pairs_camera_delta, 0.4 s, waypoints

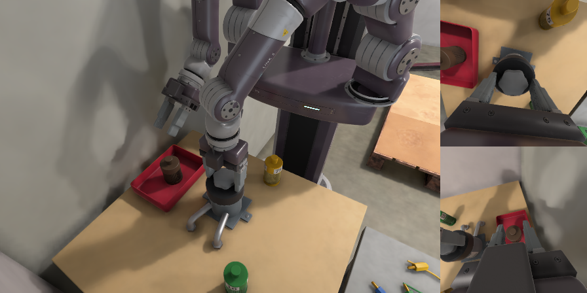R -141 -50 688, -47 88 3, -78 -43 45, 40. L 11 74 628, 4 70 71, 84 36 -41, 71. Base. Camera 625, -5 -70 -71

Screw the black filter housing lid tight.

R: position x=+0 y=+0 z=+0 | L: position x=+0 y=+0 z=+0 rotation rx=+0.1 ry=+0.7 rz=+0.6 grip=-40 | base forward=+0 left=+0 turn_left=+0.0
